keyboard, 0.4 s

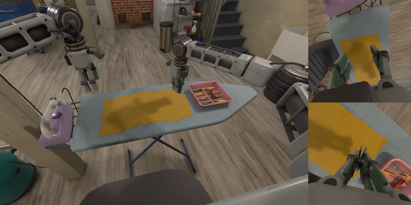R 132 481 598, 1 100 -1, 87 0 49, 15. L -261 337 454, 0 100 1, -26 -1 96, 69. Camera 1446, 0 71 70, 100 0 0

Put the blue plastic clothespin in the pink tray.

R> d87 w1 e9 x5
